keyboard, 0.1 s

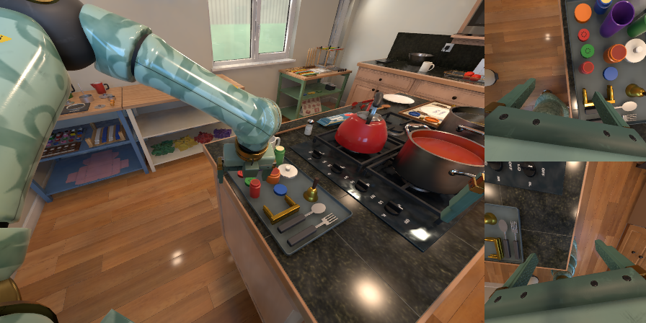R 403 265 144, 0 100 0, 76 0 -65, 110. L 2 342 355, -12 95 29, 99 7 15, 110. Base. Head 21 39. Camera 504, 0 63 78, 100 0 0

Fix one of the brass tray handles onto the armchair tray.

L> d17 f11 w1 i2 q3
